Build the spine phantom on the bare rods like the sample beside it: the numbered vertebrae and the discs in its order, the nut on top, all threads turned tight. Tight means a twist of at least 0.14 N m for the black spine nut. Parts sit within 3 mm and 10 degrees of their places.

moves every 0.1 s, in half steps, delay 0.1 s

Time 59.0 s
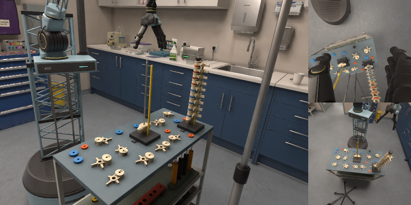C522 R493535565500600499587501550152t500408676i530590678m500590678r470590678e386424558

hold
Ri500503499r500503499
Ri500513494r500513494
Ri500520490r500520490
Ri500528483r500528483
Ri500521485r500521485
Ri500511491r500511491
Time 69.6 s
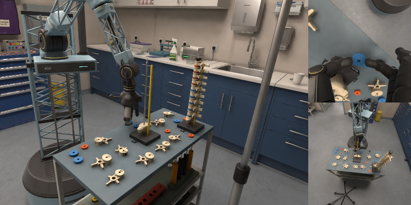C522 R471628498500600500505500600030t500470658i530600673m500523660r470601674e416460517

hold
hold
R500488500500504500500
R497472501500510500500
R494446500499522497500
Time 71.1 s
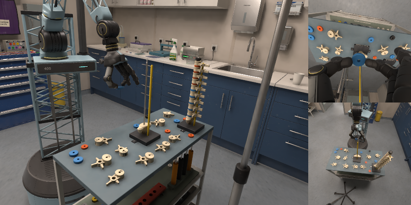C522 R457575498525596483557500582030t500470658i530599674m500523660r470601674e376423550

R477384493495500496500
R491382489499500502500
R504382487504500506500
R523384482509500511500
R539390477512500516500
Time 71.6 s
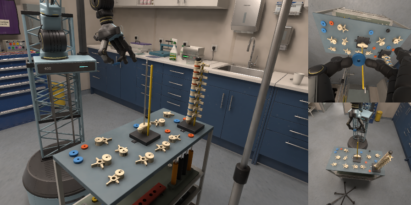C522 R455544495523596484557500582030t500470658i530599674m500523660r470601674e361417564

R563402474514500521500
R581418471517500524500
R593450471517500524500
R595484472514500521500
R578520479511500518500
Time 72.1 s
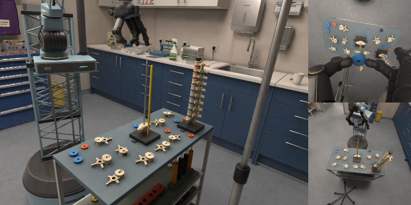C522 R474527489505600496557500582030t500470658i530599674m500523660r470601674e377423549

R556544484508500513500
R530546491
R512534495
R502516501500500500500
hold
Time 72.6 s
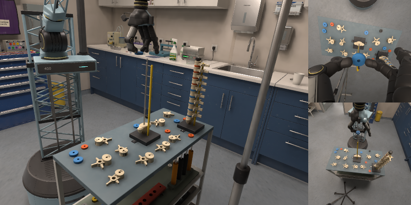C522 R482535487499600500557501582030t500470658i530599674m500523660r470601674e387430540

hold
hold
R511500493
R526502483
R540506473
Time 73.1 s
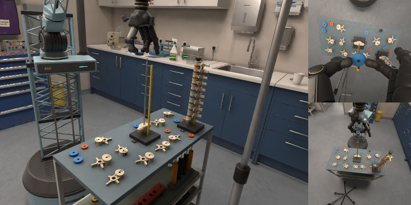C522 R484535485499600500557501582030t500470658i530599674m500523660r470601674e389431538

R543504470
R533504477
R519504487
R508502496
hold
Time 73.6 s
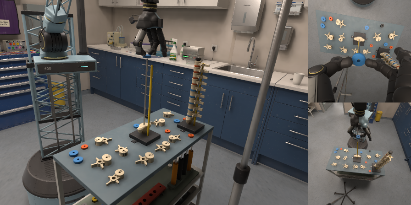C522 R491536481498600500557501582030t500470658i530599674m500523660r470601674e395436534

hold
hold
R500502500
R500506500
R500510500
R500510500
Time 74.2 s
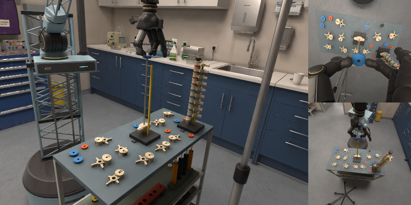C522 R491538481498600500557501582030t500470658i530599674m500523660r470601674e396436533

R500508500
R500508500
R497510501
R497510501
R500506500
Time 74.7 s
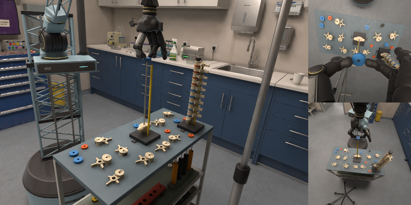C522 R491540481499600500557501582030t500470658i530599674m500523660r470601674e396437533

R500504500
hold
hold
hold
R500510500
R500524500499500497500
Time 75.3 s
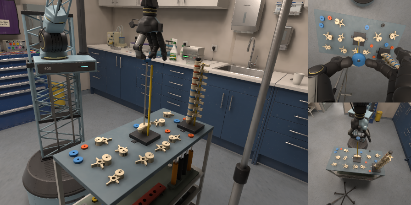C522 R491541481499600500557501582030t500470658i530599674m500523660r470601674e396437533

R498534499496500492500
R497534501491500489500
R496530501490500486500
R497528501488500484500
R497526501488500484500
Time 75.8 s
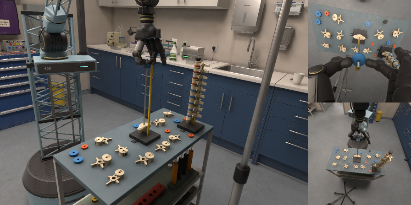C522 R491549481506600495557501582030t500470658i530599674m500523660r470601674e393435535

R497524501488500484500
R497528501490500484500
R497528501490500484500
R497526501488498484500
R497526501488498484500
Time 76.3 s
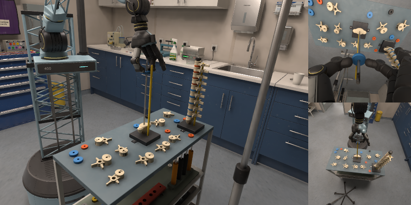C522 R491556481520597485557501582030t500470658i530599674m500523660r470601674e389431538

R497528501488500484500
R497528501490500484500
R497534501490500484500
R497544501490500484500
R497564501
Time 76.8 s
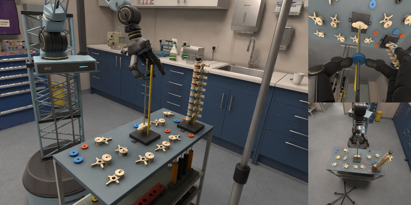C522 R491564481533591476557500582030t500470658i530599674m500524660r470601674e389430541

R497582501
R500594500
R500596500
R499594502
R497594501
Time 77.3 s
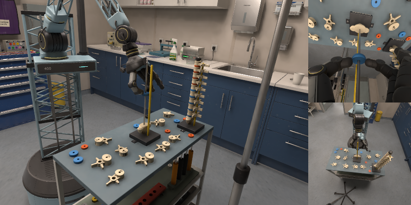C522 R491585481536590475557500582030t500470658i530599674m500524660r470601674e402439536

R499594502
R500592500
R500588500
R497580501
R497564501
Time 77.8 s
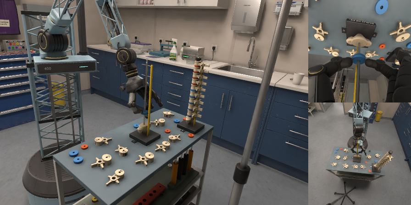C522 R491609481536590475557500582030t500470658i530599674m500523660r470601674e417451532

R499550502
R500534500
R500522500
R500510500
hold
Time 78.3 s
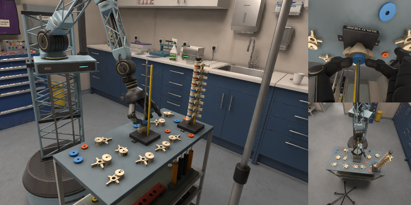C522 R491619481536590475557500582030t500470658i530599674m500523660r470601674e423456531

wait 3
R498500499t500502499m500497499
R498502499t500499500m500499500
Rm500501500
R500502500
R497500501t500498500i500505498m500504500r500504498
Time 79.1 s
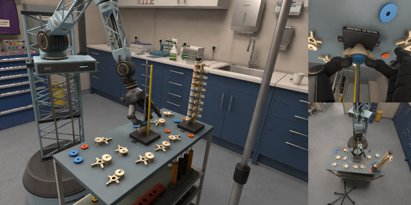C522 R491620481536590475557500582031t500470658i530599674m500524660r470601674e423457531

R497498503t500495500i500513493m500507500r500514492
R489494507t500492502i500516490m500510500r500516490
R482488511t500490507i500516489m500511505r500514490
R468474521504500506500t500492508i500513490m500510507r500509493
R460462531512500514500t500496505m500506506r500508493
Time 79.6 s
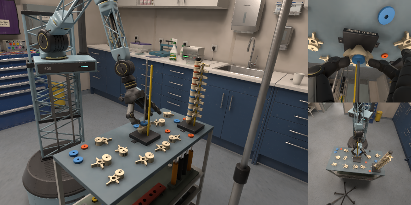C522 R489618483536590475557500582051t500461662i530618663m500536663r470617663e420453532

R464448539519500525500i500505496e430460471
R474440542525500533500t500499501r500503497e435468468
R487432546531510535500r500505496e455476483
R499428550533528534500t500500499
R509428556531544529500r500503497
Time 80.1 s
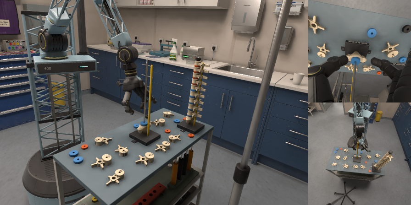C522 R481604493513599492561498579059t500458667i530625657m500540668r470623659e408445529

R516432556522560517500
R522436555512570508500
R526440555505574504500
R537448554503574503500
R544460552502574501500
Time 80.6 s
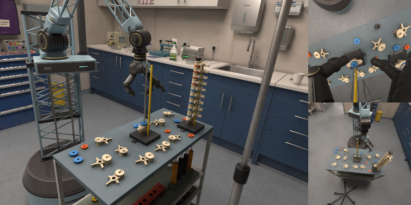C522 R486588507502600502594497533058t500458666i530625657m500540668r470625657e409440543

R552474548502574501500
R558496542500574500500
R564520531500574500500
R563542520498572499500
R555556511498572499500
